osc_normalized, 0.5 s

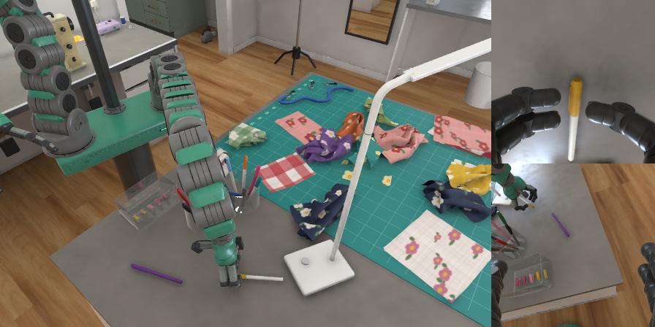R 444 -359 283, 72 22 -66, 5 -96 -27, 126, tips 0 -75 146, 12 74 147, -12 74 147. L 850 -50 21, 19 8 -98, -73 68 -8, 21, tips 0 19 129, 12 -18 131, -12 -18 131. Camera 1234 -306 827, -59 45 -67, 62 79 -1

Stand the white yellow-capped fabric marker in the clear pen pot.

[0.000, 0.000, 0.000, 0.000, 0.000, 0.000, -1.00, 0.000, 0.000, 0.000, 0.000, 0.000, 0.000, 0.000, 0.000, 0.000, 0.002, -0.001, -0.068, 0.000, 0.000, 0.000, 0.67, 0.000, 0.000, 0.000, 0.000, 0.000, 0.000, 0.000, 0.000, 0.000]
